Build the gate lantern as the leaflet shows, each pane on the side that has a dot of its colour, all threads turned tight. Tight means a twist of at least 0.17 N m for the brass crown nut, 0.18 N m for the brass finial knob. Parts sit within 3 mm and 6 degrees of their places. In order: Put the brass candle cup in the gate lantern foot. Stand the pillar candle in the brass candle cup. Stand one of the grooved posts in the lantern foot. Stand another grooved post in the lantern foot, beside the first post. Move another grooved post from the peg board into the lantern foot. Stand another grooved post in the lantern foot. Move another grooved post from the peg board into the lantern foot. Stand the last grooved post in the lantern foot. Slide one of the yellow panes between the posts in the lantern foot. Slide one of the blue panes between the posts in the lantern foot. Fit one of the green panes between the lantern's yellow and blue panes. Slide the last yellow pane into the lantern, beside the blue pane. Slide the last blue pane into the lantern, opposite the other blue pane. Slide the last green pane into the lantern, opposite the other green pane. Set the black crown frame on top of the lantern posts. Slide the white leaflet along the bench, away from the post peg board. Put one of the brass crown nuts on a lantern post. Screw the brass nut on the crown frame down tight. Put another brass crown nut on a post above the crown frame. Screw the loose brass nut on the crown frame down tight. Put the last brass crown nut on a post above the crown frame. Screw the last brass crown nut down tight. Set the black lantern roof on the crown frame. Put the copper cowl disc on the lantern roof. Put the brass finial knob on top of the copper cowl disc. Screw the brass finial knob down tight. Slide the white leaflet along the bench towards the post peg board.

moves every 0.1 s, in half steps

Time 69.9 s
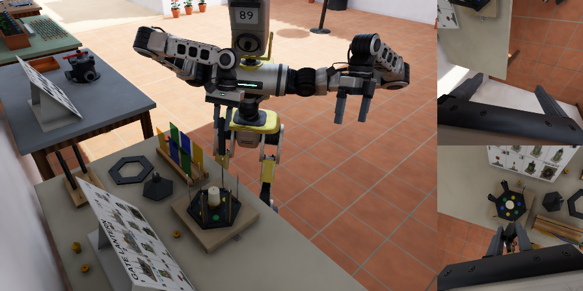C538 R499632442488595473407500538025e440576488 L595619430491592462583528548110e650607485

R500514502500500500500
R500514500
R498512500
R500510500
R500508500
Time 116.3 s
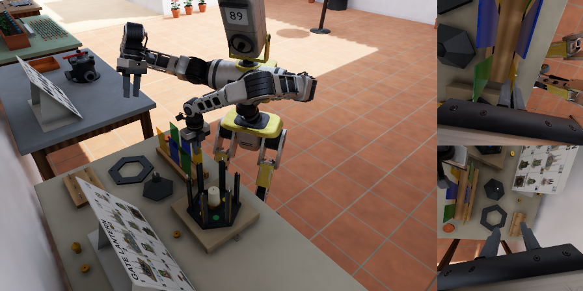C538 R418623482485592464465461415042e402611558 L474688481500600500579500561002e527598449

L500452498
L505428493
L511412484
L524402467
L536400451
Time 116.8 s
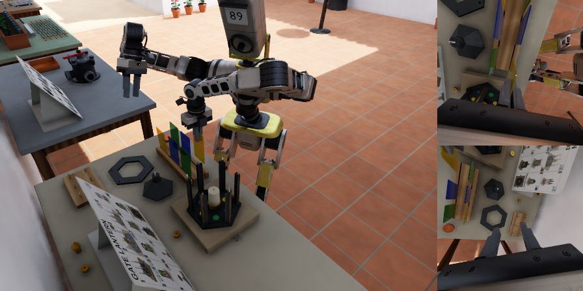C538 R418623482485592464465461415042e402611558 L477666475500600500579500561002e537589446

L542400443
L544400441
L542400441e573466490
L542402439e568470495
L547410434e568480493
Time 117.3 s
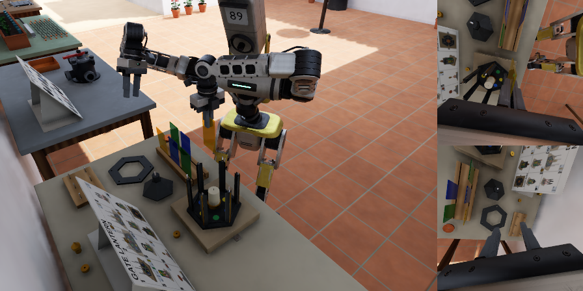C538 R418623482485592464465461415042e402611558 L489639459500600500579500561002e557580442

L553424425e569490489
L561452413e572504484
L566482408e572516481
L557506422e559522481
L540522444e540520484
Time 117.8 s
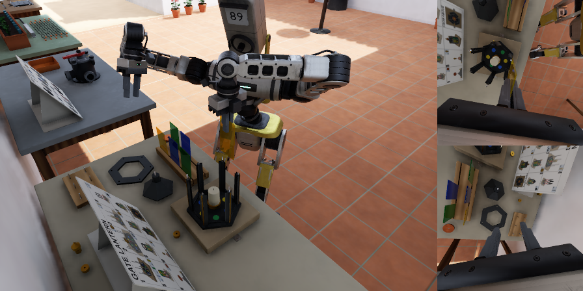C538 R418623482485592464465461415042e402612558 L505632438499600500579500561002e576581438

L521536472
L506542491
L500528500
hold
R500500500
hold
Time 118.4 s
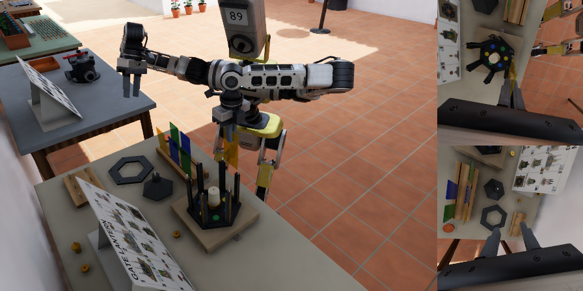C538 R418623482485592464465461415042e402612558 L506639436500600500579500561002e578585435

L498500500
L498508498
L498516498
L498518498502500502500
L500516500
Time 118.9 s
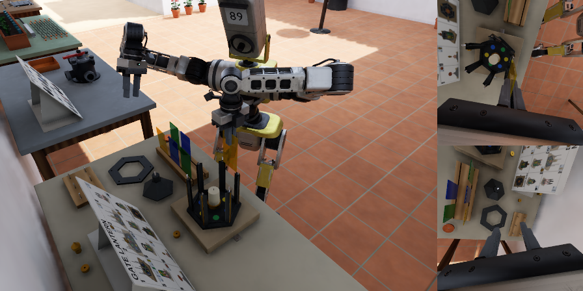C538 R418623482485592464465461415042e402612558 L506642435499600501579500561002e578586435

L500514500
L500510500
L500506500
hold
hold
hold
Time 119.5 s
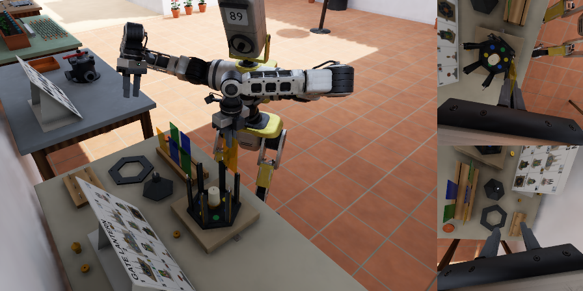C538 R418623482485592464465461415042e402611558 L506644435499600501579500561002e578587434

L500520500
L500542500
L500562500
L500574500e494522487
L500582502
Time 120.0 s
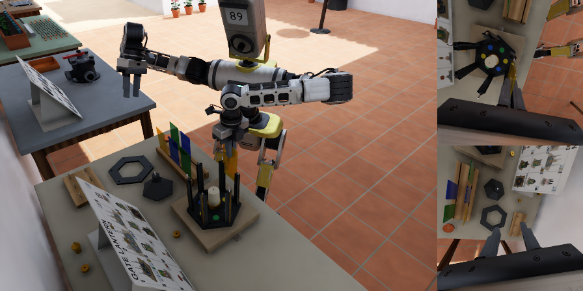C538 R418623482485592464465461415042e402611558 L506656435499600501579500561002e578592431

L498582500
L498580500
L500572500
L500556502
L500538502
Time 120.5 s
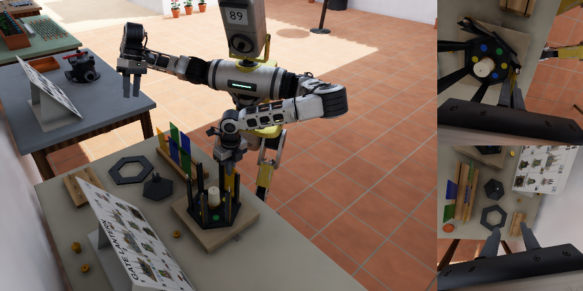C538 R418623482485592464465461415042e402611558 L506676435499600501579500561002e575600428

L500518500
L500506500
L500502500
hold
L500502500500500500518
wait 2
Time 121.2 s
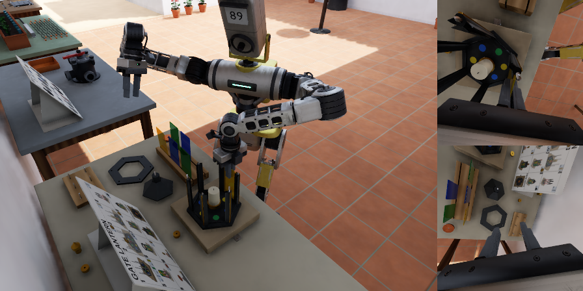C538 R418623482485592464465461415042e402611558 L506678436500600500579500561002e574601427

hold
hold
hold
hold
hold
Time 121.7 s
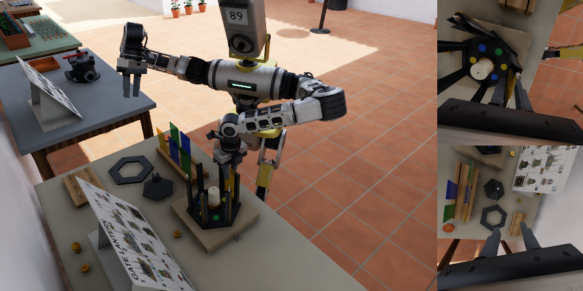C538 R418623482485592464465461415042e402611558 L506679435500600501579500561020e574601427

L500480500500500500510
L500456500e506474509
L498436500e509462515
L494426503500496500500e505464515
L475428519500484500500
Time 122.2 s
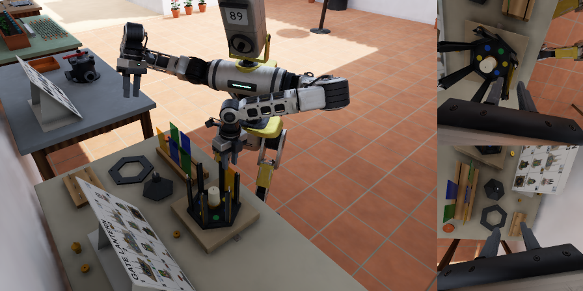C538 R418623482485592464465461415042e402611558 L505664436499600501577500563030e576595430

L452438537500470500500
L431466554500458498500
L420496562500450498500
L425524559500454500500
L439540546500462500500e427502522
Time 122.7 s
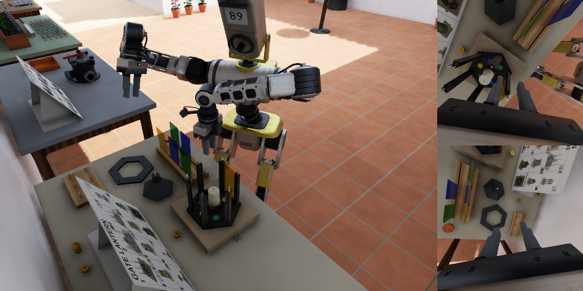C538 R418623482485592464465461415042e402611558 L486661450500600500548500588030e557589436

L457542532500472500500e444506517
L471534522500482502500e463508511
L486520511500492502500
hold
L500500500
hold
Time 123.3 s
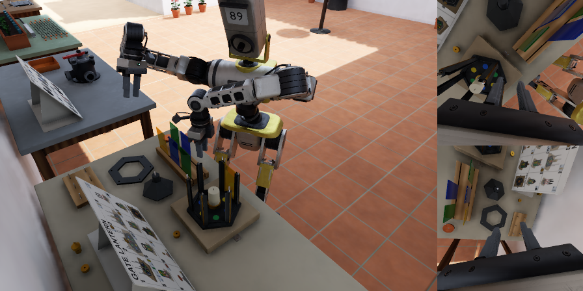C538 R418623482485592464465461415042e402611558 L481667454500600500537500593030e548590438

hold
B498500493
B496500479
L498500502 B493500464
R498500502 B491500452
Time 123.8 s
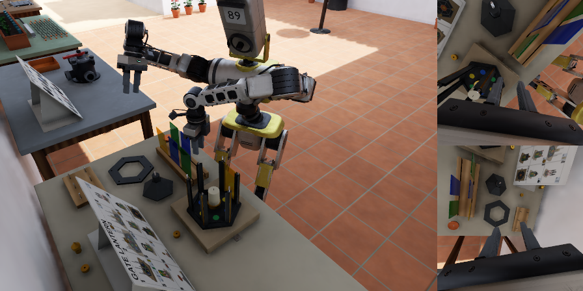C538 R416623490483592465460461417042e405611566 L477667459500600500543500590030e543590439

R498500502 B489501441
R498500502500502500500 B487501433
R500500502 B486501429
L500500502 B486501427
B486501428
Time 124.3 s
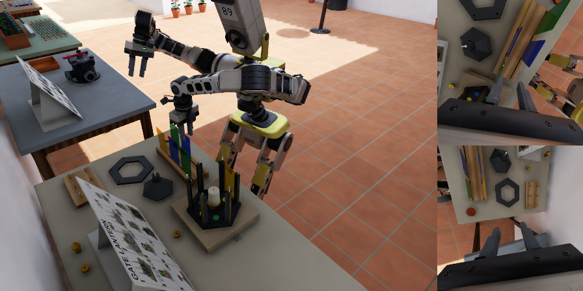C538 R413623530474592471438461432042e421612602 L463667483500600500566500575030e524590445

L500500500 B487501433
B489501442
B491500452
B493500464
L500500498 B496500478
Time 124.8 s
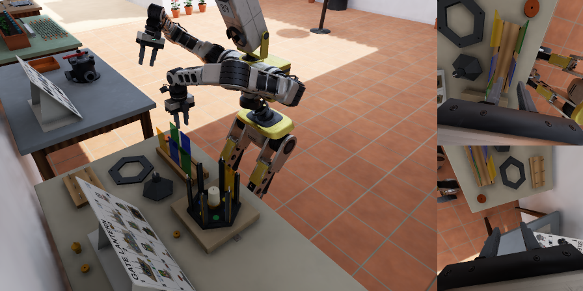C538 R417623555469592476427461444042e440612628 L458667500500600500578500562030e509590453

R500500498
R499500494 L501500496
R499500496
hold
R500500502500498500500
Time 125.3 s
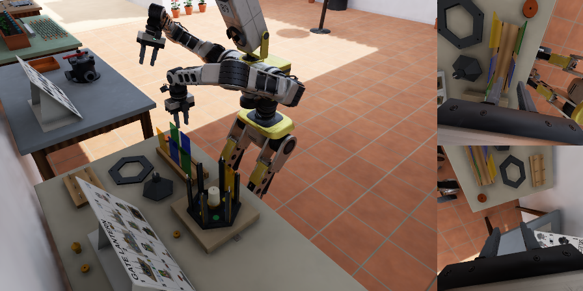C538 R417623556469592477426461445042e441611629 L458667500500600500579500561030e508590453

hold
hold
L504520497
L507538495
L505530495
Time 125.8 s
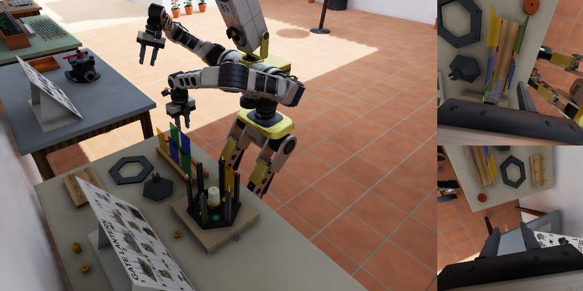C538 R417623556469592476427461444042e442611629 L459671500500600500579500561030e507592452

hold
hold
L500500500
L500504500
L500522500
L500542500
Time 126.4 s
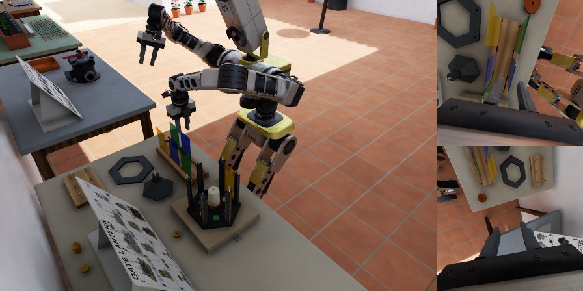C538 R417623556469592476427461444042e442611629 L459674499500600500579500561030e507593452

L500554500500502500500
L500558500
L500552500
L500540500
L500520500
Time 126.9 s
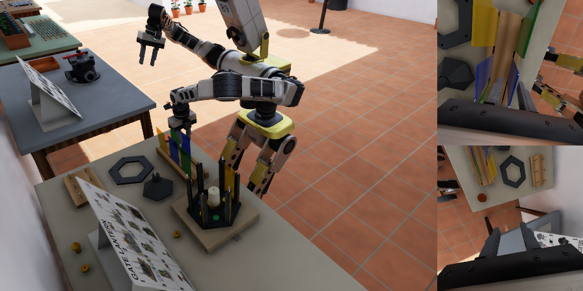C538 R417623556469592476427461444042e442611629 L459688499500600500579500561030e503600453

hold
hold
L500500500500500500470
hold
hold
hold
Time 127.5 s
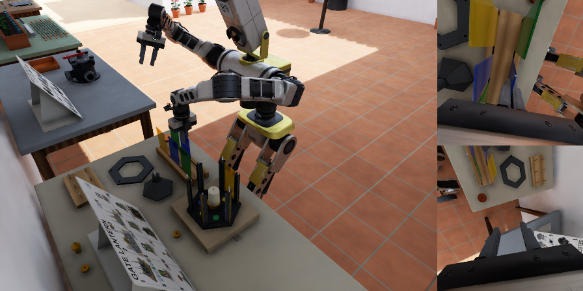C538 R417623556469592476427461444042e442611629 L459689499500600500579500561002e503600453

hold
hold
L500478500
L500452498
L501428492500504500500
L503412483500508500500e532456488
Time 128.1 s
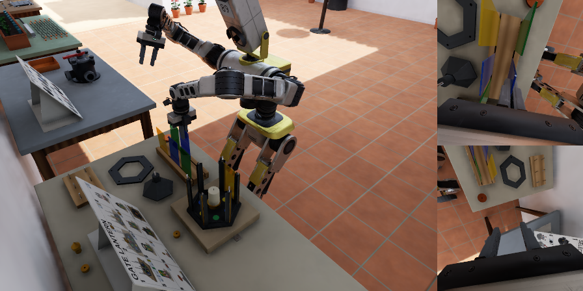C538 R417623556469592476427461444042e442611629 L459682499500600500580500561002e506596451

L508400468500514500500
L513396451500522500500
L513396439500526500500
L514400432500528498500
L518416419500536498500
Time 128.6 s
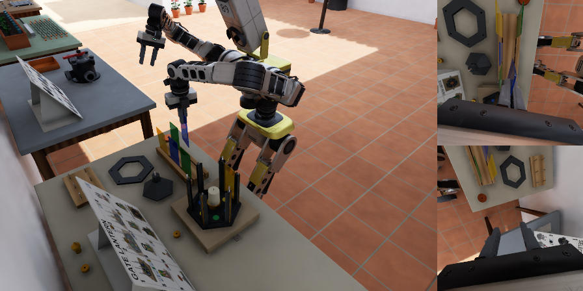C538 R417623556469592476427461444042e442612629 L462652485500600500590500543002e520587443

L521432405500542500500e561494456
L523446394500546500500
L524452390498548500500
L524456390498550500500
L524456388500550498500
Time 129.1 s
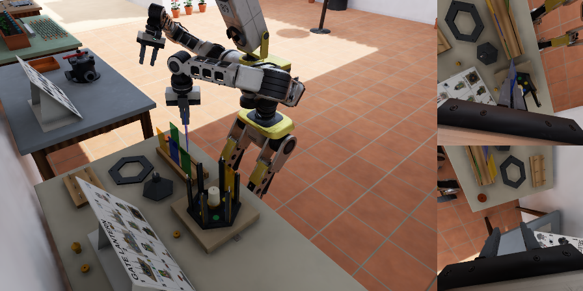C538 R417623556469592476427461444042e442611629 L468638460499600500600501506002e536589431

L524456390500550498500e541510478
L525462394498548500500e536506483
L520492413498538500500
L513528437500528500500
L506548466
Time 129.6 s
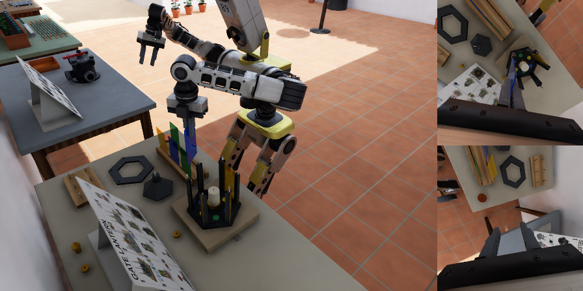C538 R417623556469592476427461444042e442611629 L474631434500600501594500466002e544593425

L502546489498504500500
L500528500
hold
hold
hold
L498506502502500500500
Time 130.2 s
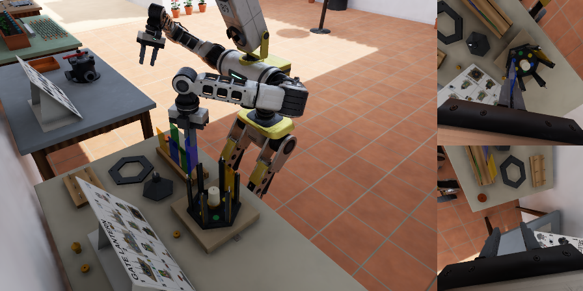C538 R417623556469592476427461444042e442611629 L475639431500600500593500462002e545596424

L498514502
L498518500
L500516500
L500514500
L500510500
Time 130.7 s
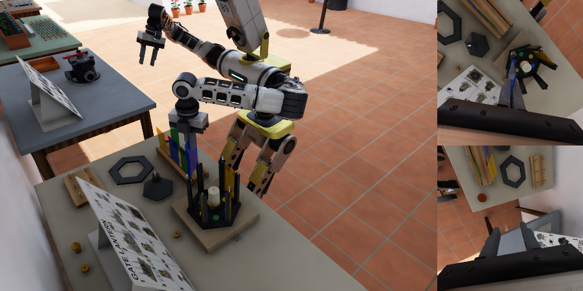C538 R417623556469592476427461444042e442611629 L474643431500600501593500462002e545598423

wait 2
L500500500
hold
L500504500
L500520500
L500540500
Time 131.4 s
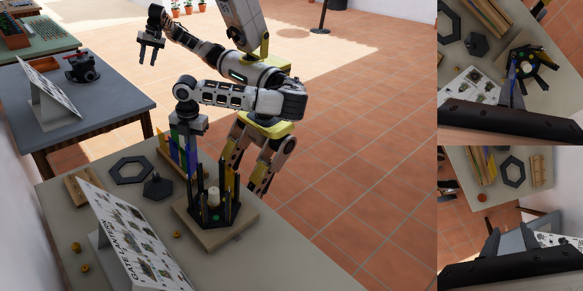C538 R417623556469592476427461444042e442611629 L474645431500600501593500462002e545599423

L500560500
L500574500e501524492
L500582500e501526492
L500584500e499530492
L500580502e497532493
